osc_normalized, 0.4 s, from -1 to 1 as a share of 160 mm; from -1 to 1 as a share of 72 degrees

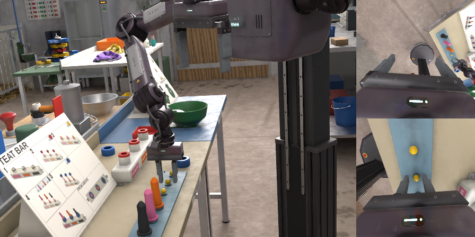R 258 -269 32, 0 0 -100, 64 -77 0, 36. L 467 181 482, 0 0 -100, 0 -100 0, 110. Base. Camera 1076 862 639, -59 -76 -28, -77 63 -9

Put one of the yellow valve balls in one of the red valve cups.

[0.003, -0.001, -0.022, 0.000, 0.000, 0.000, 0.80, 0.000, 0.000, 0.000, 0.000, 0.000, 0.000, -1.00, 0.000, 0.000, 0.000]
